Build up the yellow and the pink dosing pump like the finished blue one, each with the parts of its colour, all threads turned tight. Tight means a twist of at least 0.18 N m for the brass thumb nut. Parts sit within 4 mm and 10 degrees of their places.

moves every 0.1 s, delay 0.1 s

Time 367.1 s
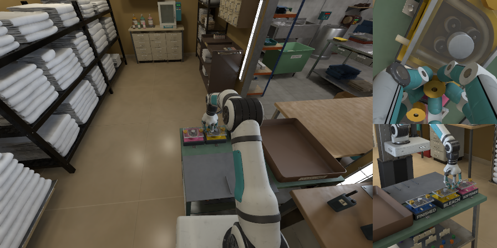C545 R539682426500600500454500411022t500482647i517494647m511515647r488517647l480494647e544571336

R500499499500552500500t500509497i492503496m495494496r507491496l512503496
R500499500500552500500t500511495i488504493m491491492r509487493l515505493
R501499500500551500500i488504493m490490492
R501499499500551500500t500510495i487504493m489491492
R500499499500552500500
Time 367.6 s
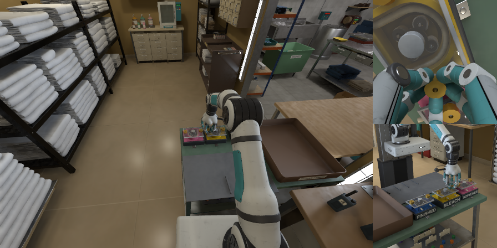C545 R539682427500600500402500479020t500484647i516495647m512514647r490516647l483495647e544571336

R500499500500552500500i488504493
R501499500501551500500
R501499500501551500500
R501499501500552500500m488492493r506487493l512504494
R501499501500552500500
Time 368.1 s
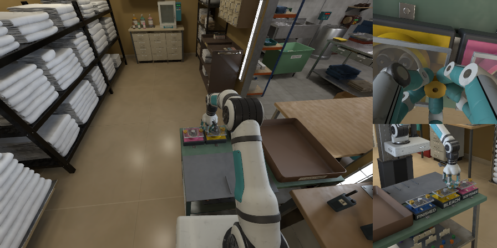C545 R539682426500600500429500570019t500484647i516495647m512514647r490516647l483495647e544571336

R502499501500552500500
R502499501500552500500
R502499500501551500500
R503499500501551500500m487492493r507488493
R503499500500552500500
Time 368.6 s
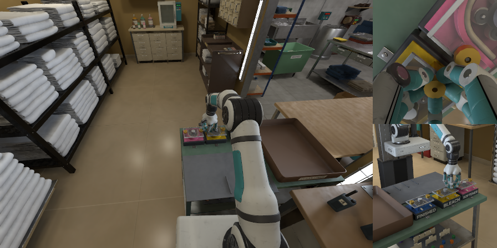C545 R539682426500600500530500596019t500484647i516495646m512514647r489515647l483494647e544571337

R503499500500552500500
R503499500501552500500i488503494l512506493
R503499499501552500500
R503499499500551500500
R503499499500551500500
